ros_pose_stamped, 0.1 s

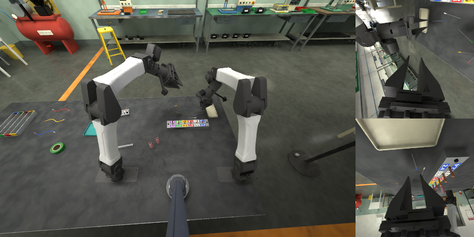R 460 -167 64, -11 48 -87, -97 -26 -2, 26. L 459 -11 233, 26 -79 -56, 18 61 -77, 26. Head 0 52. Camera -85 0 638, 62 0 -79, 0 -100 0
right_pose: {position: {x: 0.4602, y: -0.1670, z: 0.0640}, orientation: {x: -0.768, y: 0.587, z: 0.198, w: 0.163}}
right_gripper: {position: 0.0257}
left_pose: {position: {x: 0.4588, y: -0.0111, z: 0.2326}, orientation: {x: 0.021, y: 0.883, z: -0.442, w: 0.157}}
left_gripper: {position: 0.0259}
head: {pan: -0.001, tilt: 0.908}

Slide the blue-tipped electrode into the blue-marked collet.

right_pose: {position: {x: 0.4595, y: -0.1664, z: 0.0528}, orientation: {x: -0.769, y: 0.585, z: 0.200, w: 0.160}}
left_pose: {position: {x: 0.4587, y: -0.0113, z: 0.2327}, orientation: {x: 0.021, y: 0.883, z: -0.442, w: 0.157}}
head: {pan: -0.001, tilt: 0.906}
